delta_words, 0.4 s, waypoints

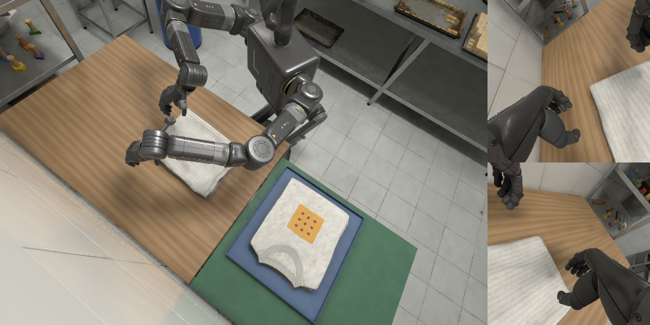R -174 817 573, 12 99 -1, -99 12 11, 45, tips 15 17 124, 21 77 125, 4 77 125, -12 77 122, -27 79 109. L -243 816 365, 11 99 -4, 92 -12 -38, 46, tips 15 -16 124, 21 -77 126, 4 -78 125, -12 -78 121, -28 -80 109. Base. Camera 945, 10 91 41, 99 -11 0

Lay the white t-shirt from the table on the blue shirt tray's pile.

R near 1 tipaway 0 close 1t500500500i500500500r500499500l500500500 L near 1 open 1t500500500i500500500m500501500r500500500l500500500 B474566382
